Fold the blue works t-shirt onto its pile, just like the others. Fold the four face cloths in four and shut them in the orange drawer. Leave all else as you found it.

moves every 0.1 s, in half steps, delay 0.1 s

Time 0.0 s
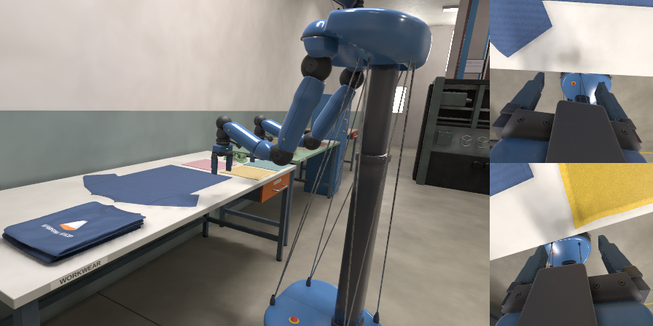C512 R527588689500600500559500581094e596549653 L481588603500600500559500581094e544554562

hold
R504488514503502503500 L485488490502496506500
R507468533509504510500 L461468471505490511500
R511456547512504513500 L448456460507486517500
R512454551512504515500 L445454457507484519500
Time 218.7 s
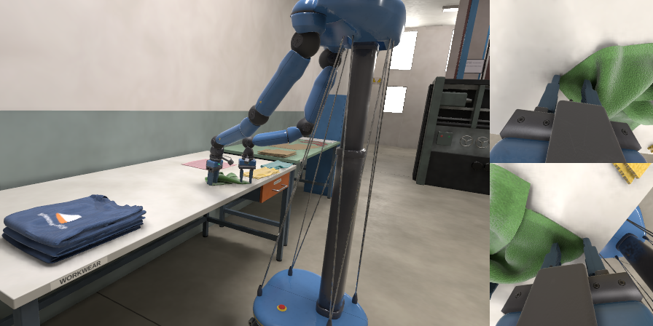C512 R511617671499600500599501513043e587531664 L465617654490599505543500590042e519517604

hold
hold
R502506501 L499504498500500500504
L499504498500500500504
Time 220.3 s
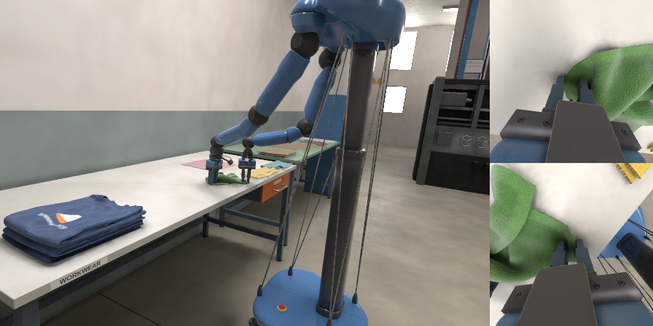C512 R511617671499600500599501513020e587532664 L465617654491599505543499590028e519517604

hold
hold
R504506501499500498493 L501504498500500500492
hold
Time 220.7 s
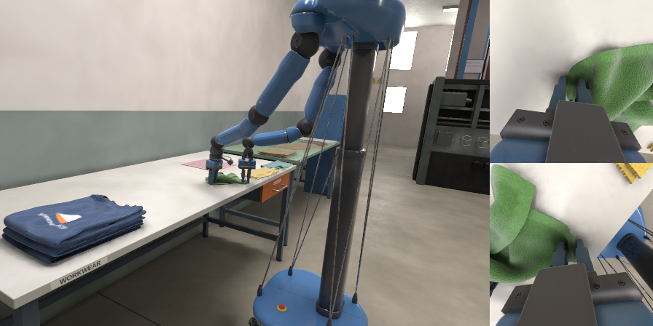C512 R511617671499600500599501513020e587532664 L465617654491599505543499590021e519517604

hold
R504506501501500498504
hold
hold
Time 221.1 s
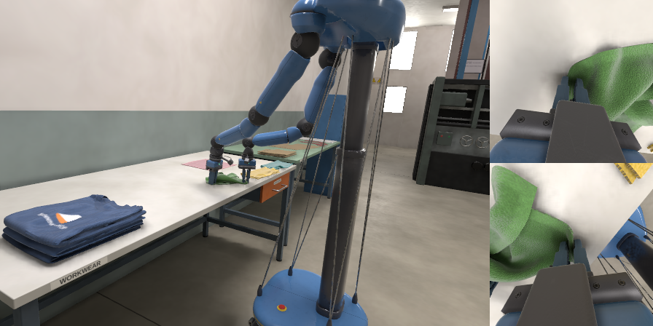C512 R511617671499600500599501513014e587532664 L465617654490599505543499590013e520517603

R504506501499500498494 L500506500498500499495
hold
L502504499500500500500
L501504498500500500504
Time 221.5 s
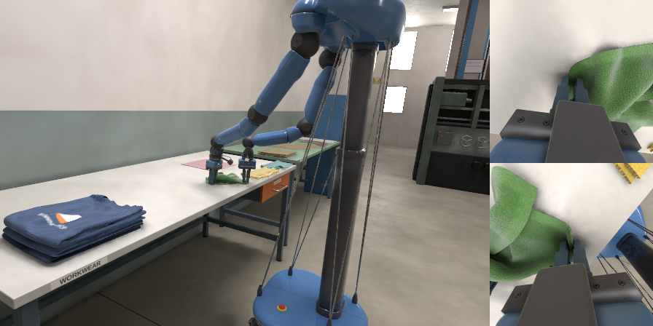C512 R511617671499600500599501513008e587531664 L465617654491599505543500590013e519516604

hold
hold
hold
L499504498500500500495
hold
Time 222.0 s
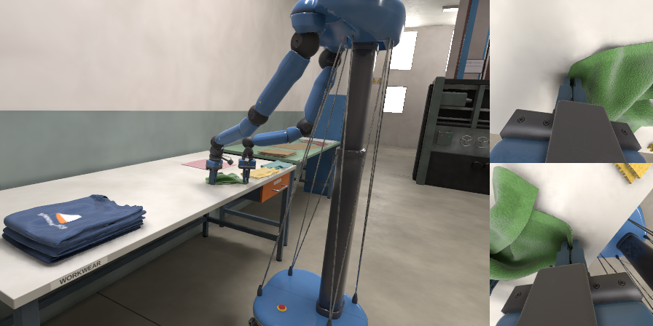C512 R511617671499600500599501513008e587531664 L465617654491599505543499590007e519517604

hold
hold
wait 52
R502500499 L500500500
R502494501 L500492500
